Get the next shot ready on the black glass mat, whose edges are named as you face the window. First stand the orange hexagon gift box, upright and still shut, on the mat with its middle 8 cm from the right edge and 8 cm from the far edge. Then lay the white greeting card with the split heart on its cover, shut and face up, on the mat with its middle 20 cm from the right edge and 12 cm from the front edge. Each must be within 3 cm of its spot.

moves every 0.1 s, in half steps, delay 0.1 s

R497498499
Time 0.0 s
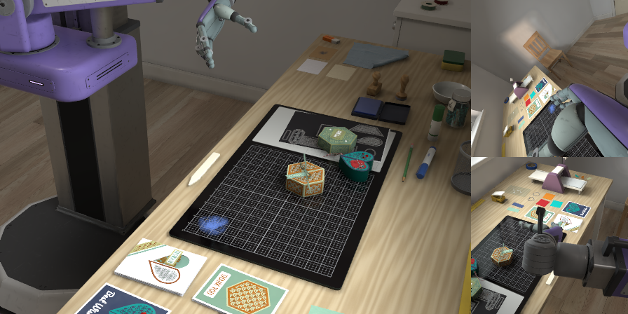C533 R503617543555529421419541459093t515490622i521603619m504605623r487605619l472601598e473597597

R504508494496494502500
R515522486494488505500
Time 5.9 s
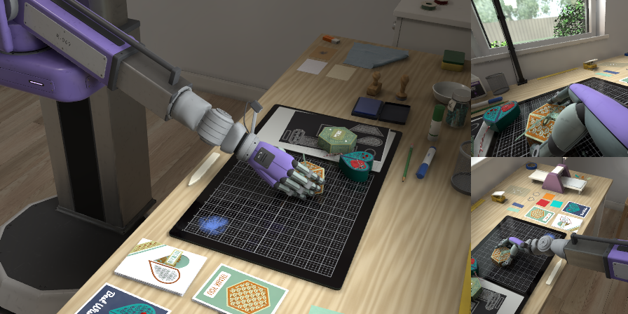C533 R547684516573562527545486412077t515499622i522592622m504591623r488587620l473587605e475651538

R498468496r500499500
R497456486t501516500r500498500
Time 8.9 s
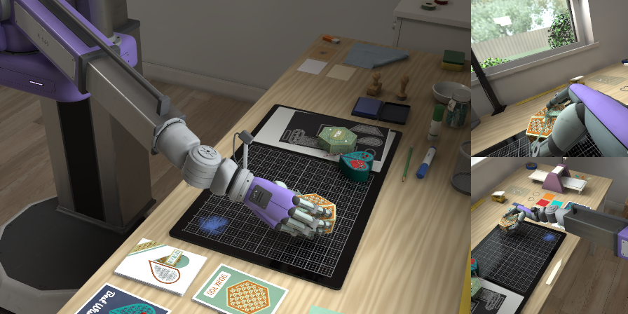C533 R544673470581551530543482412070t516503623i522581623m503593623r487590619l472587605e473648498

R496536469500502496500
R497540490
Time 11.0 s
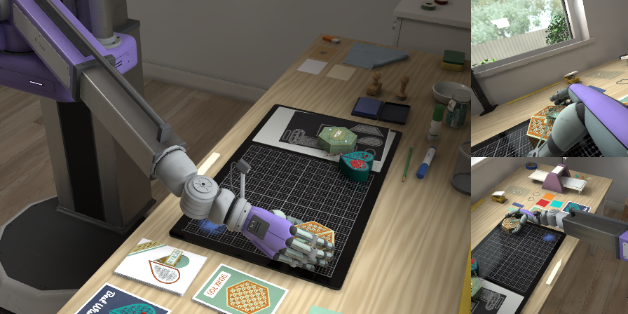C533 R544683464582549529542481411093t515490622i521602619m504605623r488605619l472600599e473658490

hold
R487478497
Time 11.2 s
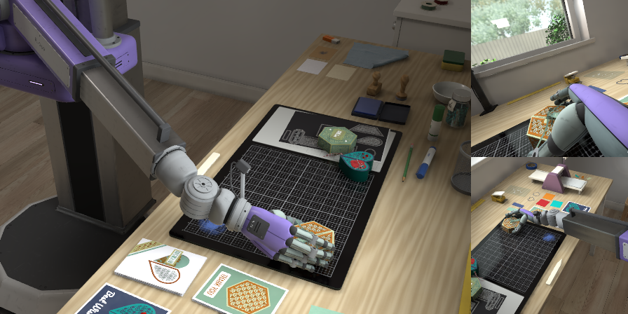C533 R544683464582549529542481411093t515490622i521603619m504605623r487606619l471602598e473658490

R475458494
R460444491496496500500
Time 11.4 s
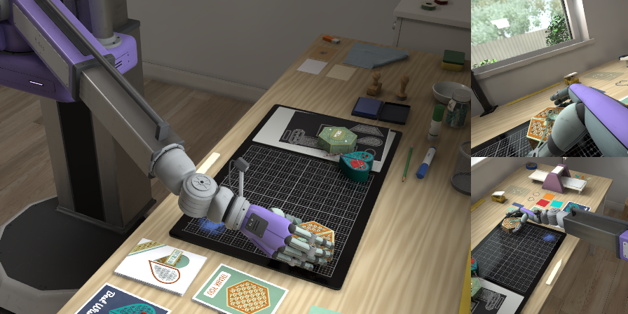C533 R542680463582549529542481411093t515490622i521604619m504605623r487606619l471602598e472657490

R450442489488494499500t500502500i500499501m500499500r500498500l500499501
R440454487479490499500t500506500i500495502m500495500r500494500l501496502
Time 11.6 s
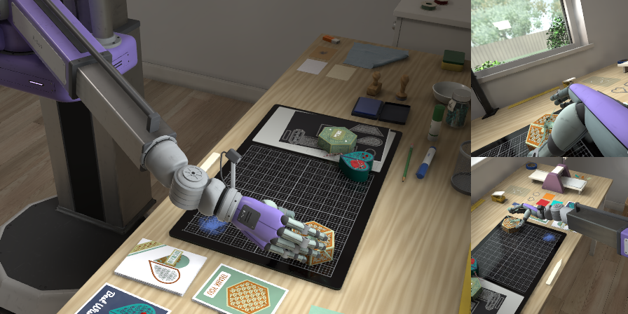C533 R538674462582549529544479412093t515490622i521604619m504605623r487606619l471602598e469652489

R435470490472486498500t500509500i500493502m500492500r500492500l501494503
R432482489470484497500t500510500i500491503m500490500r500490500l501493504
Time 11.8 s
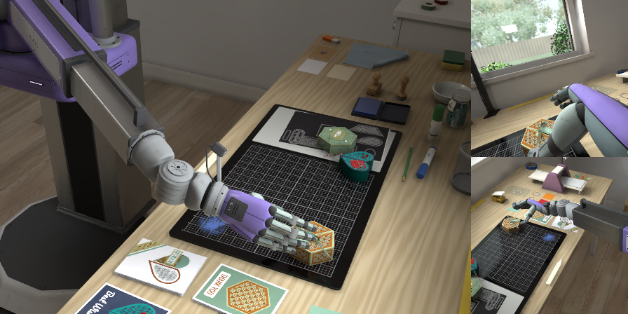C533 R531670461581552528547472416092t515494622i521600620m504601623r488601620l472599600e463649488

R435484490469484495500t500510500i500490502m500489500r500490500
R435486490467482496500t500511500i500491502m500489500r500490500l500494502
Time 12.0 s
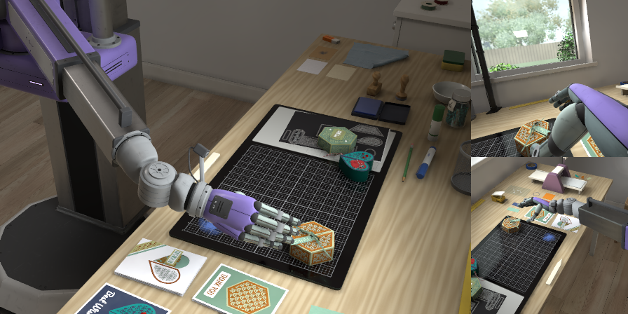C533 R524668459580554526551462423079t515501622i521595622m504595623r488595620l472595602e456648486

R433490491468482498500t500511500i500491501m500489500r500489500l500493503
R434494492470484497500t500508500i500491500m500489500r500489500l500492503
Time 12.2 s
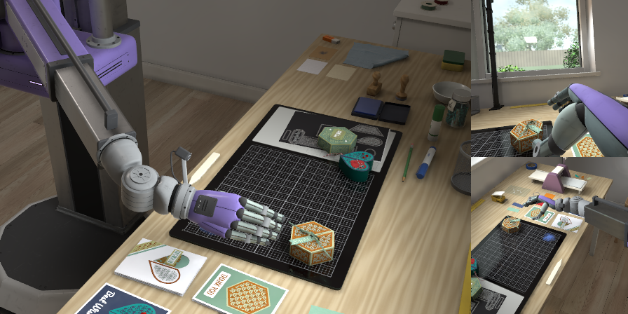C533 R517667458579556525555452432066t515508622i521589623m504588623r488588620l472591603e450648484

R434496492470484497500t500506500i500490500m500489500r500489500
R436500492468484498500t500505500i500490500m500489500r500489500l500494502
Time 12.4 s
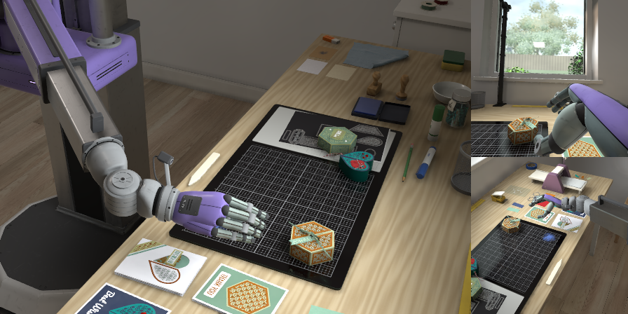C533 R510667457578558522558445440054t515513622i521582623m504580623r488581620l472586605e443648481

R435504490468484498500t500505500i500489500m500489500r500489500l500493502
R433508491468482498500t500506500m500495500r500495500l500491502
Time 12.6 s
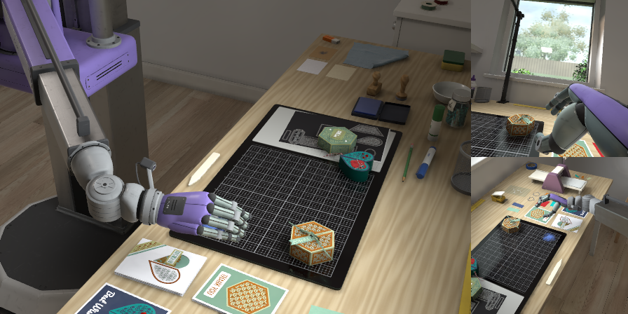C533 R504667456577560520561438451043t515516622i521576623m504573623r488574620l472583606e437649479

R433510491468482498500t500507500i500495500m500496500r500496500l500490501
R433514491470482497500t500507500i500497500l500495501
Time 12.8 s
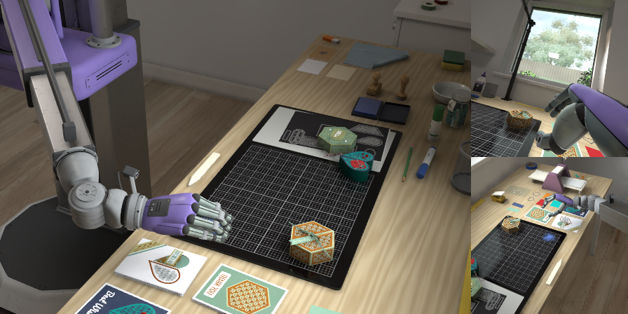C533 R497668455577562517563432463035t515520622i521570623m504569623r488570620l472577607e431650476

R436518492470484497500t500503500l500496500
R436522492468484498500t499504500l500497500
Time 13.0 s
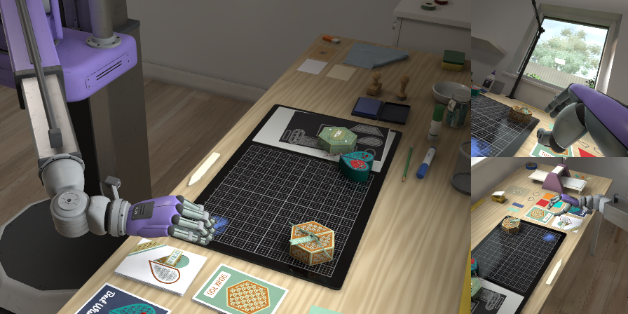C533 R490670454577562515564427475029t516524622i521568623m504568623r488569620l472573608e426652473

R436522492468484498500t500504499i500497500m500499500
R437520491470484499500t500502500i500499500m500500499
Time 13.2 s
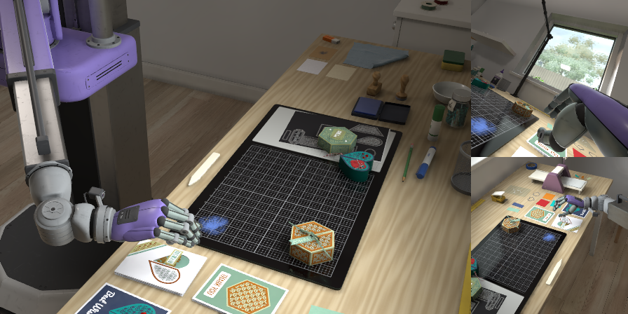C533 R483673452577563511564424487028t515525622i521568623m504568623r488568620l472570608e420654470

R445520493475486499500t500501500m500500499
R462524496482490500500i500501500m500501500
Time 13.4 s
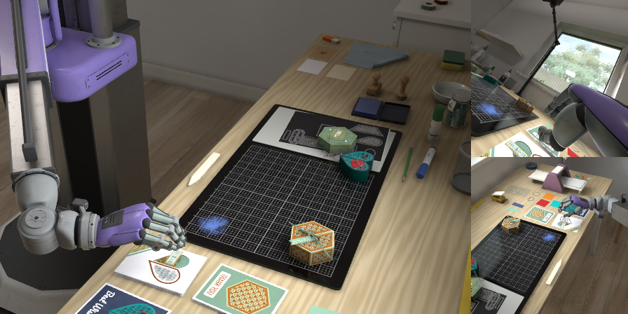C533 R477675451577564509564423498025t515527622i521567623m504567623r488568620l472570608e415656468

R477526498489494501500
R491518500
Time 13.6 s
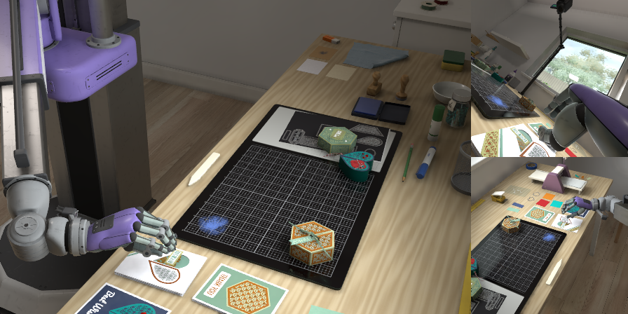C533 R473678451577564507564423505026t515527622i521567623m504568623r488568620l472570608e411658466

hold
hold
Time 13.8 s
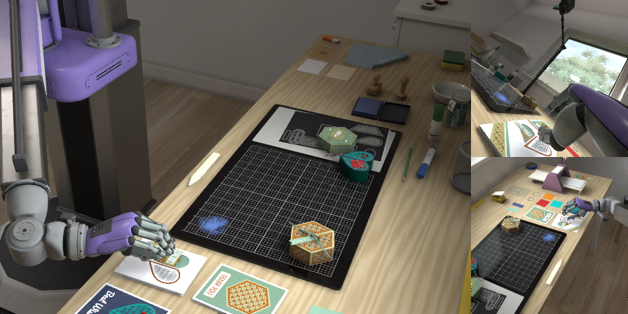C533 R473680451576564507564423506026t515527622i521567623m504568623r488568620l472570608e410660465

hold
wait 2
R499508503
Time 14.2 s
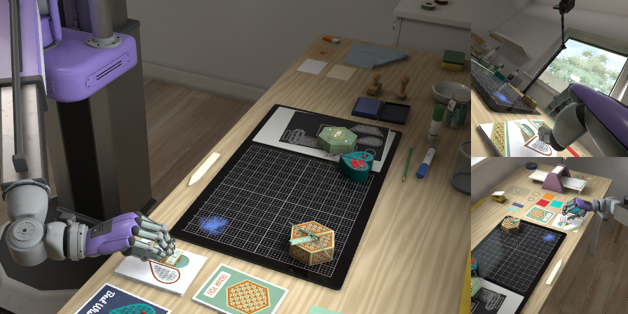C533 R473679451576564507564423506026t515527622i521567623m504568623r488568620l472570608e410660465

R499514503
R500510500
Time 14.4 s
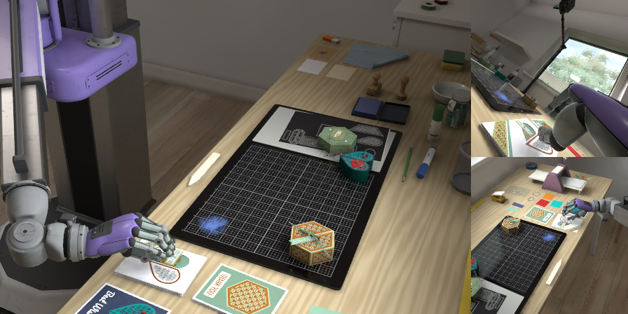C533 R473681451576564507564423506026t515527622i521567623m504568623r488568620l472570608e410661465

R500504500
R499502503
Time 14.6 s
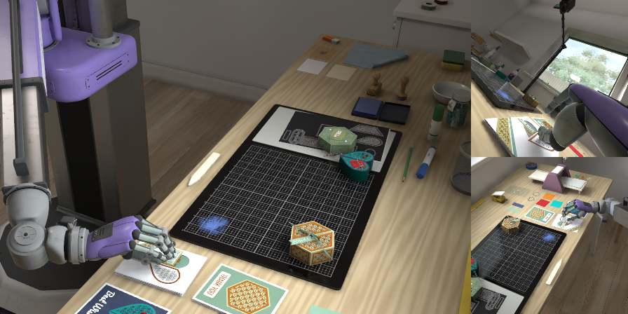C533 R473682451576564507564423506026t515527622i521567623m504568623r488568620l472570608e411662465

hold
hold
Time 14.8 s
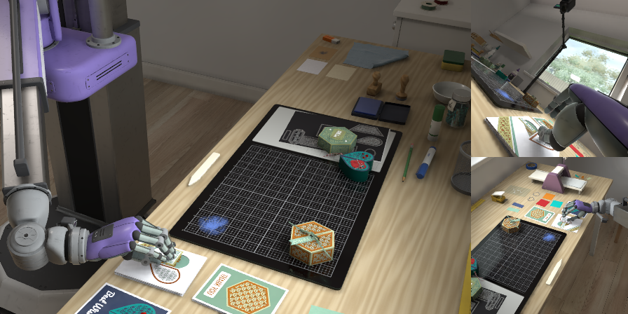C533 R473682451576564507564423506026t515527622i521567623m504568623r488568620l472570608e411662465

R496500502
R482500509
R466500517
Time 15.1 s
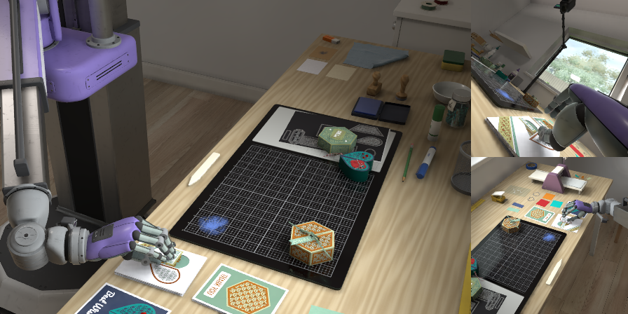C533 R473682451576564507564423506026t515527622i521567623m504568623r488568620l472570608e410662465

R457498521
R455498522
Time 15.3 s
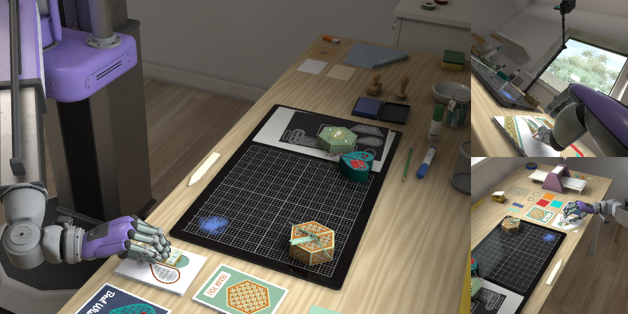C533 R469683452576564507564423506026t515527622i521567623m504568623r488568620l472570608e408663467

R455498522500498500500
R455498522
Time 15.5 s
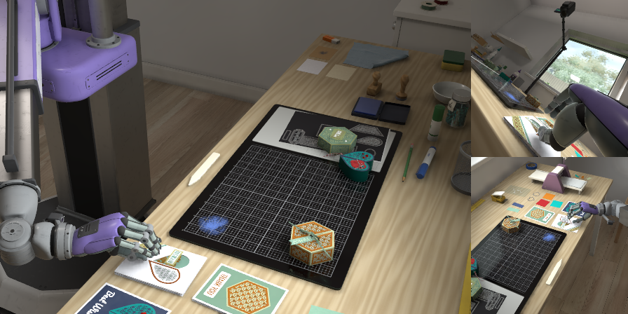C533 R465683455576564507564423506026t515527622i521567623m504568623r488568620l472570608e404662469

R459498520
R464500518
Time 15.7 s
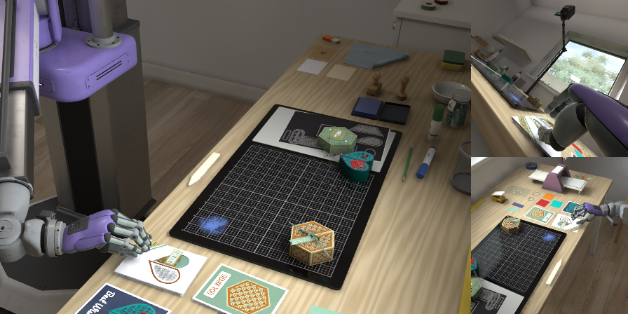C533 R460683457576564507564423506026t515527622i521567623m504568623r488568620l472570608e399662471

R478500511
hold
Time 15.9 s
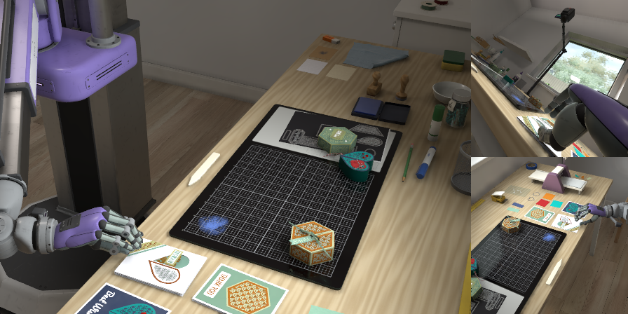C533 R456683459576564507564423506026t515527622i521567623m504568623r488568620l472570608e396662473

hold
R519490493
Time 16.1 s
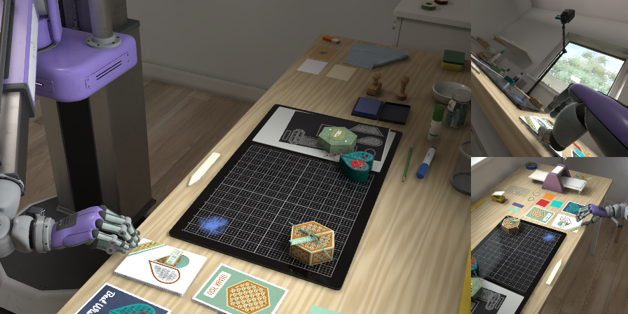C533 R455683459576564507564423506026t515527622i521567623m504568623r488568620l472570608e395662473

R539484483
R557488474
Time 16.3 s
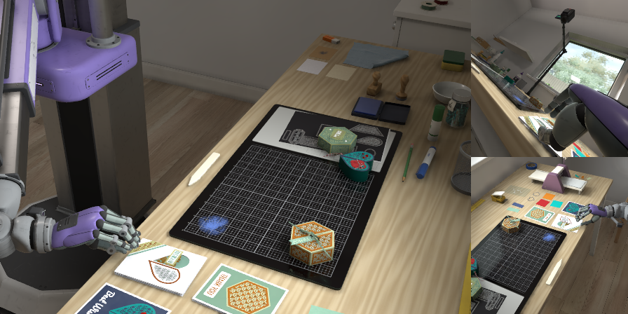C533 R457682458576564508564423506026t515527622i521567623m504568623r488568620l472570608e397662472

R564494471
R557502476
